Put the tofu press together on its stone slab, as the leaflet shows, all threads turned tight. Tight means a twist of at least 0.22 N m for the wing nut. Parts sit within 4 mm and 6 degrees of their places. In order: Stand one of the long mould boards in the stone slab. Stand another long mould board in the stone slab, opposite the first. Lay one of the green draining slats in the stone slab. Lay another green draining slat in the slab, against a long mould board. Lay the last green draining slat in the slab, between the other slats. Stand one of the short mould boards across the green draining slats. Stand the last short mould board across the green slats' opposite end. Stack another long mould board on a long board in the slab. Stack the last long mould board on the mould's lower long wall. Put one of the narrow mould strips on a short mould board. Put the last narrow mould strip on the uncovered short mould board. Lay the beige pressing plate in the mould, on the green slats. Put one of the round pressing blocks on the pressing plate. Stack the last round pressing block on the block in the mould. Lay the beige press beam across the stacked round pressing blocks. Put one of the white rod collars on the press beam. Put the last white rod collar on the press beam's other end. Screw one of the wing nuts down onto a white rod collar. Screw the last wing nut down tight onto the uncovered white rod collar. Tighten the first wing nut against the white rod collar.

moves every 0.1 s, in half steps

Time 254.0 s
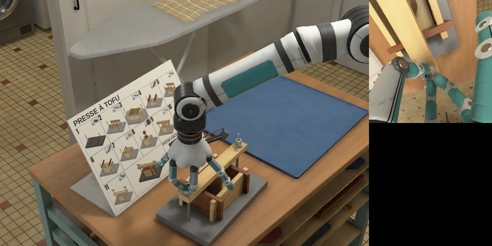C536 R501733502500600500453500412015t500481645i596469642m508511645r492513645l400467639e595631507

R502500498500564500500i504499497m501503501r497502501l498499498
R504500498500564500500t500499501i507498495m501502501l497499498
R502500498500566500500t500499500i508497495l495498496
R500498498500566500500t500499500i507498495m501501501r498501501l495498496
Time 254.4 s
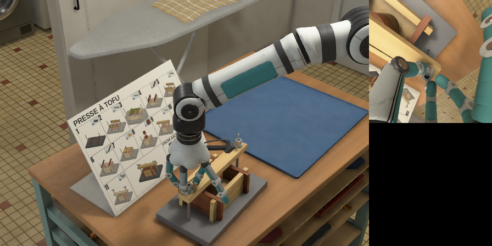C536 R500734502500600500416500445020t500479646i604466637m509513646r491514645l396466637e595632506

R500498498500564500500i506498496l495499496
R500498498500564502500i504499497l496499497
R500498498500564502500i503499497l497499497
R500498500498564500500i502499498m501501500l498499498
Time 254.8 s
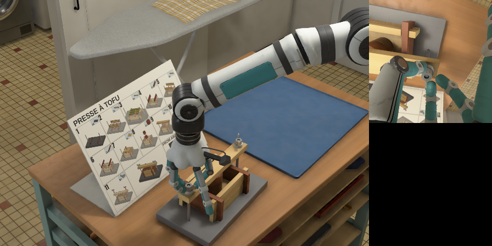C536 R500734501500600500400500491021t500478646i608465633m510514646r491515646l392465633e595632506

R500498500498566500500l498499498
R500498500500566500500i502499499
R500498500500564500500t500501500m500499500r499499500l499500500
R500498500500564502500t500502499i498501502m499498499r499498500l502501502
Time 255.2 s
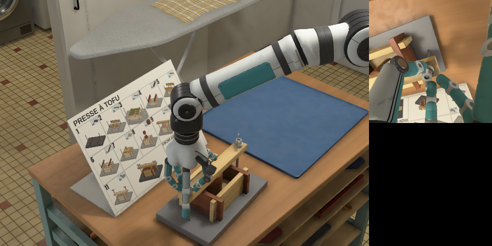C536 R499734502500600500406500534022t500478646i611464631m510514646r491516646l390464631e594633506

R500498502500566502500t500503499l505502504
R500496502500566500500l503501503
R500498502500566500500t500502499i498501502l503501503
R500498502500566502500t500501500i498501502m500501501r499498500l502501501
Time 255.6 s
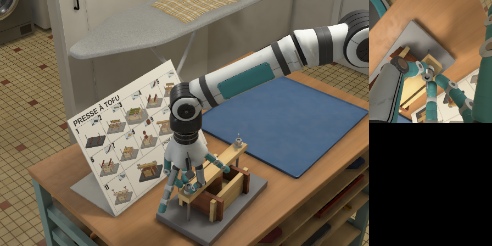C536 R499734502501600500434500575021t500479646i608465633m509513645r491516646l393465634e594634507

R500496502500564502500i499500501r498498500l499499499
R500498502498564502500i502499498r498498500l497499497
R500498504498566502500l494498495
R502498504500566500500t500500499i503499497r497498500
